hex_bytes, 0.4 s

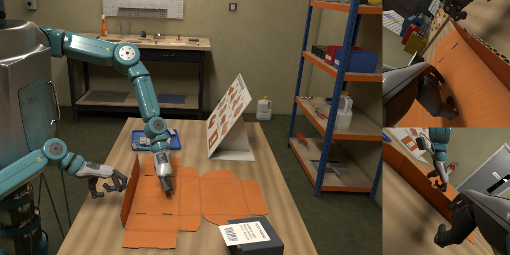R -225 615 926, 30 95 2, 95 -30 7, 27, tips 16 18 106, 16 77 108, 6 43 74. L -62 657 1023, 18 98 1, -26 4 96, 26, tips 16 -18 106, 16 -75 107, 6 -44 74. Base. Camera 657, 1 38 93, 100 -4 0

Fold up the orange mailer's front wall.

7F57FD800800800800B988008008008037F37FA800800800800800800800800800B33800800800800800800800800800800800800
